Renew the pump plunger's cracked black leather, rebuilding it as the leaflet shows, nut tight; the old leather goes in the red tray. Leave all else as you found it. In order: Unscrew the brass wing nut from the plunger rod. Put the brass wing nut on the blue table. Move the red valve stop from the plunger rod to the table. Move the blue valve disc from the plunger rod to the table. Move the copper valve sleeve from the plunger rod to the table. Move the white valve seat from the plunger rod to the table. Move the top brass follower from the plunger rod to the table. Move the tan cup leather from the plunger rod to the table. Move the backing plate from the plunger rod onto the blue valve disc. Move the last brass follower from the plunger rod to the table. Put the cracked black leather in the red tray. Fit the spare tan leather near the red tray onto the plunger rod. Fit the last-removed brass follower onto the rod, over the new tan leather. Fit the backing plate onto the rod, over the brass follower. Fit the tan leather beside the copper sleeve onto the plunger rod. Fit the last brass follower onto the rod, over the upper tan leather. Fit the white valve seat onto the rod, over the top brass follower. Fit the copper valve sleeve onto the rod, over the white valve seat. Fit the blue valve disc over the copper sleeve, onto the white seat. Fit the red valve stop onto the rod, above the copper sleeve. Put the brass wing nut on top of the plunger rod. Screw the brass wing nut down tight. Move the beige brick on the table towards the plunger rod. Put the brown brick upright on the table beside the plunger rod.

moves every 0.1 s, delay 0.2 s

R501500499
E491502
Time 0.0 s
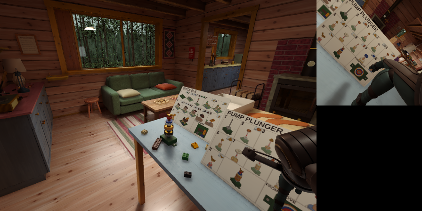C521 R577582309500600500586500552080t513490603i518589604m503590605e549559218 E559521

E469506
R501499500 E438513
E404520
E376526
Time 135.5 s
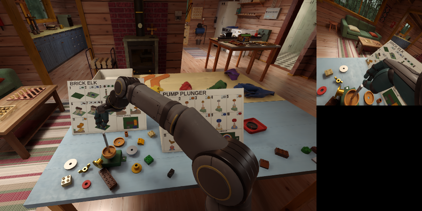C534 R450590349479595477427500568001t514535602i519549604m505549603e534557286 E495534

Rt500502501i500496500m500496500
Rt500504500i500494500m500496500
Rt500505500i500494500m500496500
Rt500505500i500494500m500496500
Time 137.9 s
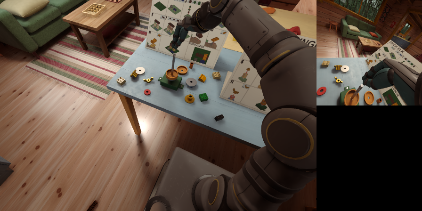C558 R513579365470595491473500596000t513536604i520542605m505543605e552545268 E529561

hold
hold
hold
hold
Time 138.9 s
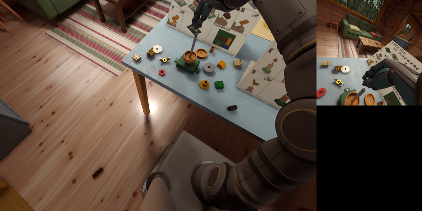C566 R532581362472596496486500599005t513531605i521548606m506549606e558546261 E535566

R449538534503492490500i498510499
R449538533503492490500i499506499
R452541532503492490500
R456545529503492491500
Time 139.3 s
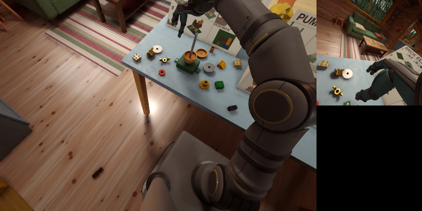C566 R516593373482598496477500597058t513504605i520574606m505576605e554554274 E535566

R465550523503493491500
R475552516503494492500
R487544509503495494500
R494532504502497496500
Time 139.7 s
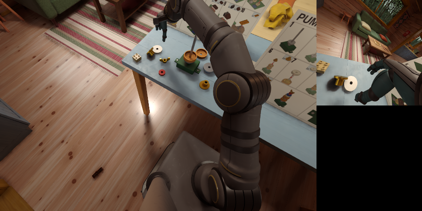C566 R500610384495600498468500595062t513502604i520577605m505577605e542569288 E535566

R499517501501498498500
R500508499
hold
hold
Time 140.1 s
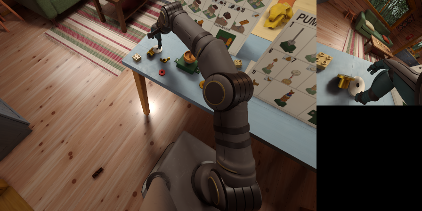C566 R498620385500600500464500593062t513502604i520577605m505577605e541571290 E535566

hold
R502503500
R502508500
R502513500
R501516499
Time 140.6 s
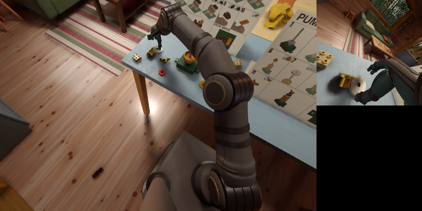C566 R498621385500600500464500593062t513502604i520577605m505577605e541571290 E535566

R501517499
R501516499
R501512500
R501507500
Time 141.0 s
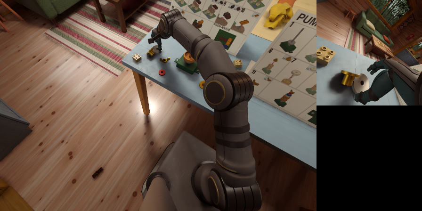C566 R498626385500600500464500593062t513502604i520577605m505577605e541571290 E535566

hold
hold
hold
Rt500507500i500496500m500495500
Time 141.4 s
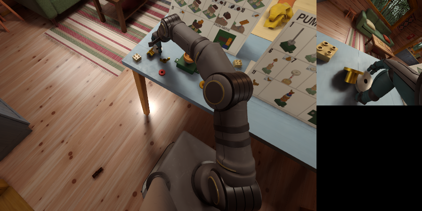C566 R498629385500600500464500593062t513502604i520577605m505577605e541572290 E535566

hold
Ri500496500m500495500
Rt500506500i500496500m500495500
Rt500505500i500496500m500495500
Rt500505500i500495500m500495500
Rt500499500i500495500m501500500
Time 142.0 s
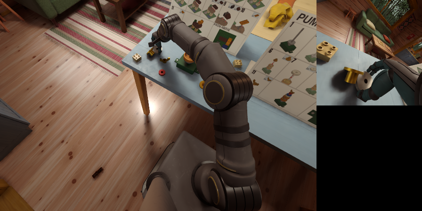C566 R498629385500600500464500593050t513509604i520572605m505572605e541572290 E535566

Ri500495500m500501500
Rt500501500i500499500m500499500
Rt500508500i500499500m500496500
Rt501512499i500498499m500494499
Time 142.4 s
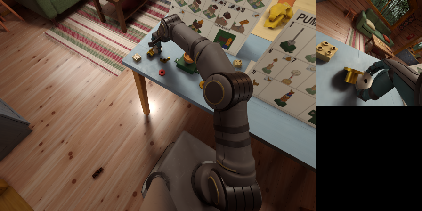C566 R498629385500600500464500593047t513509604i520567606m505570605e541572290 E535566

Rt501513499i499496500
R503499501i499494500m500494499
R507497504i499494500
R515494505500504500500m500493499
R524491504500510500500
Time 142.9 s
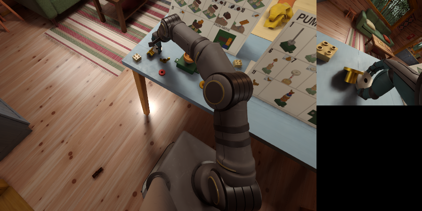C566 R499629385500600500464500593044t513512604i520568606m505569605e541572290 E535566

R531492503500515500500
R533496503500516500500
R528503503500514500500
R519507503
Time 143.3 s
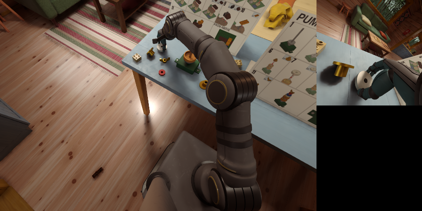C566 R506627387500600500474500597044t513512605i520568606m505568605e543571290 E535566

R511507501
hold
hold
hold
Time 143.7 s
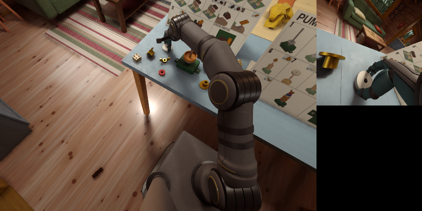C566 R512629388500600500484500599044t513512605i520568606m505568605e544569289 E535566

hold
Rt500506500i500497500m500497500
Rt501500500i500500501m500499500
Rt500499500i500501500m500501500
Rt500499500i500502500m500502500
Rt500498500i500502500m500503500
Rt500497500i500503500m500503500
Rt500492500i500508500m500508500
Rm500506500
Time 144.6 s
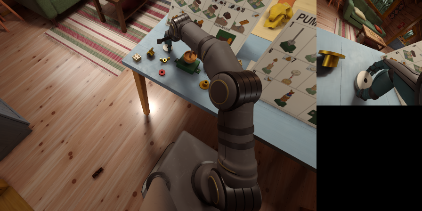C566 R512629388500600500484500599049t513509605i520570606m505571606e544569289 E535566

hold
hold
R501495500501501501500t499506500i500497500m500494500
R501488500501503502500t499511500i500491500m500488500
R501479499502506506500m500488500
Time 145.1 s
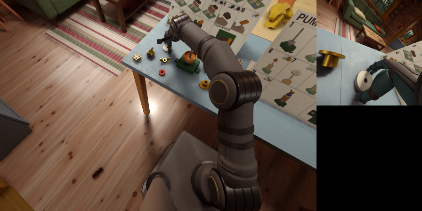C566 R512629388500600500484500599063t513502605i520577606m505577606e544569289 E535566

R501472498503509511500t500503500i500492500m500495500
R501469497503512515500t500503500i500498500m500497500
R499467495504514517500t500503500i500496500
R497467492504515517500t500503499i500499499m500497499
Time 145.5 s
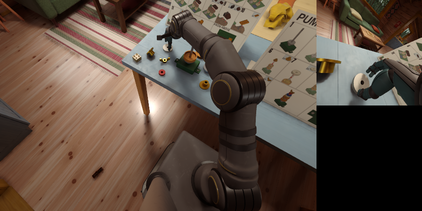C566 R512624388494600502489497599043t512511605i520569606m505566606e544567287 E535566

R495468490504515517500t500500499i500497500m500499500
R493471487504515517500t500501500i500499500
R489475484504515517500i500499500
R486479480504515517500
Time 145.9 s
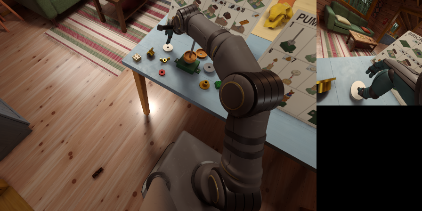C566 R510612385474596510509492599039t512513604i520566606m505564605e546558279 E535566

R483484477504514517500
R482493476505514517500
R483503476505515517500
R485514479504515517500
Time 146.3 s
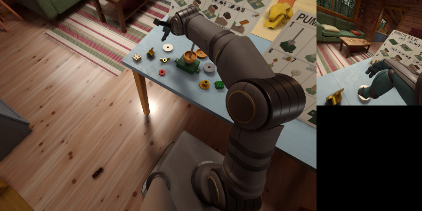C566 R505605379459589520527491596038t513514605i520565606m505565606e543551270 E535566

R489523483504515518500
R493530488504515518500
R496533491504515518500
R498530494504513516500
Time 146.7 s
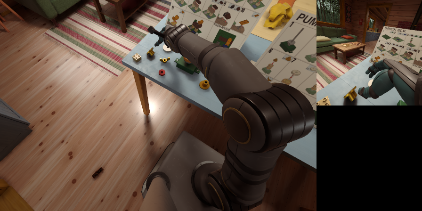C566 R500609374448580531543493590037t513514605i520565606m505565606e538549265 E535566

R500523497503511513500
R501515499503508509500
hold
hold
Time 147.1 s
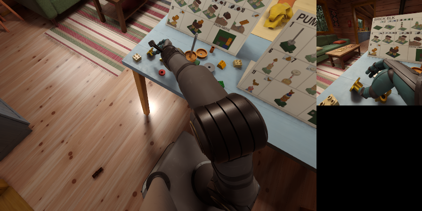C566 R498619372440567543557499582037t512514605i520565606m505565606e524552261 E535566

hold
hold
R497505503
R494511506
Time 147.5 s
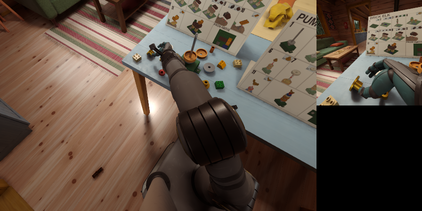C566 R498621372439564546560500580037t512514605i520565606m505565606e520553261 E535566

R491515508
R490514509
R491512508
R493510506
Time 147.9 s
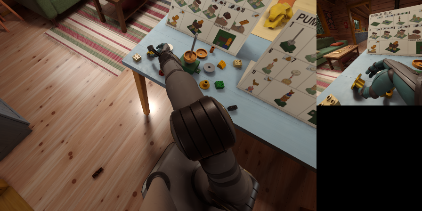C566 R496624374439564546560500580037t512514605i520565606m505565606e518556263 E535566

R496507504
R497504503
hold
hold
